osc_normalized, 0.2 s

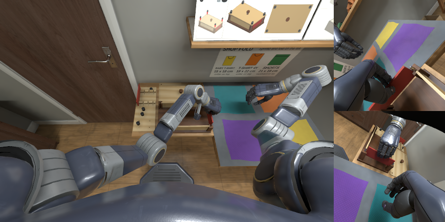R 469 -472 173, 0 -1 -100, 27 96 0, 15, tips 15 32 124, 21 62 125, 3 62 125, -13 62 122, -27 64 109. L 442 -255 105, 18 -12 -98, 19 98 -9, 0, tips 16 -40 123, 20 -55 126, 4 -53 125, -13 -51 122, -28 -51 110. Base. Head 0 60. Camera 100 -3 725, 50 0 -87, 0 -100 0

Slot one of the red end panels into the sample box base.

[0.000, 0.000, 0.000, 0.000, 0.000, 0.000, 0.68, 0.000, 0.000, 0.000, 0.000, 0.000, 0.000, 0.000, 0.000, 0.000, 0.000, 0.000, 0.000, 0.000, 0.000, 0.000, 0.000, 0.000, -0.047, 0.000, 0.000, 0.000, 1.00, 0.000, 0.000, 0.000, 0.000, 0.000, 0.000, 0.000, 0.000, 0.000, 0.000, 0.000, 0.000, 0.000, 0.000, 0.000, 0.000, 0.000, 0.000, 0.000, 0.000]
